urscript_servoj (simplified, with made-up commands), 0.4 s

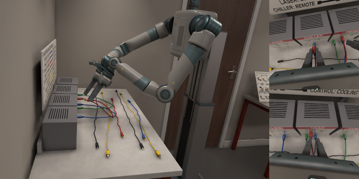R joints 56 22 -83 90 29 -78 82, 697 -88 131, 50 -7 -86, -15 -99 0, 20. L joints 23 1 -24 99 -2 -91 25, 676 98 155, 50 0 -86, 1 -100 0, 14. Torso joints 917. Base. Camera 754 1286 598, -26 -92 -29, -96 24 11
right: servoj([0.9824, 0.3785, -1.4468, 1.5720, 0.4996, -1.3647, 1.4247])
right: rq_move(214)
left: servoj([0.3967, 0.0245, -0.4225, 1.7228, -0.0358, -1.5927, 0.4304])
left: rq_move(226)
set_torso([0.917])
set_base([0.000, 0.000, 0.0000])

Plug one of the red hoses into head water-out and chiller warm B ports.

right: servoj([0.8998, 0.4264, -1.3854, 1.7274, 0.4375, -1.6437, 1.7353])
left: servoj([0.4094, 0.0125, -0.4270, 1.7071, -0.0421, -1.5939, 0.4346])
left: rq_move(255)
set_base([0.000, 0.000, -0.0002])
